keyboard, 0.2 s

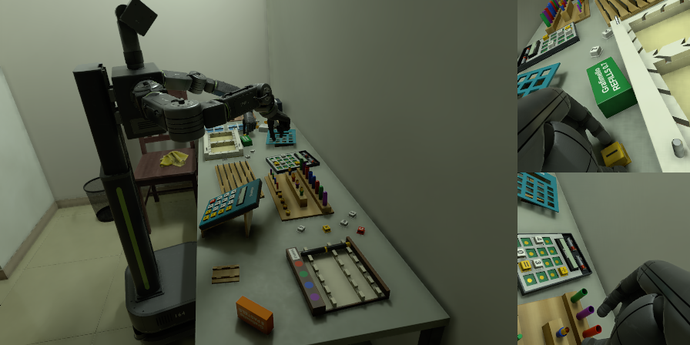R 40 428 1121, 0 100 0, 69 0 72, 13, tips 12 21 104, 12 58 105, 6 36 62, -8 34 56, -18 33 50. L -112 621 1701, -24 96 -11, -41 0 91, 15, tips 13 -20 105, 13 -58 106, 5 -37 62, -8 -34 56, -18 -33 50. Base. Camera 640, -3 45 89, 100 7 0

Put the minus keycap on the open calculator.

L> f2 x7 thumb 0 -2 0 index 0 3 0
